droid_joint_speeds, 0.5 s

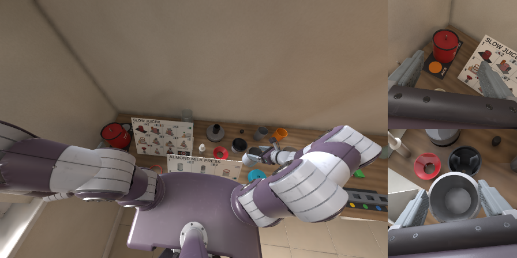R joints 51 8 71 87 -108 -40 -157, 346 -325 233, 47 38 -79, 63 -77 0, 86. L joints 98 2 29 134 101 54 16, 198 495 414, 75 40 -53, 47 -88 -1, 94. Torso joints 886. Base. Camera 9 7 949, 54 6 -84, 10 -99 0

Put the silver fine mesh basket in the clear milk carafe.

[-0.65, -0.31, -0.06, 0.26, 0.16, 0.06, 0.22, 0.19, 0.00, 0.00, 0.00, 0.00, 0.00, 0.00, 0.00, 0.00, 0.000, 0.000, 0.000, 0.000]
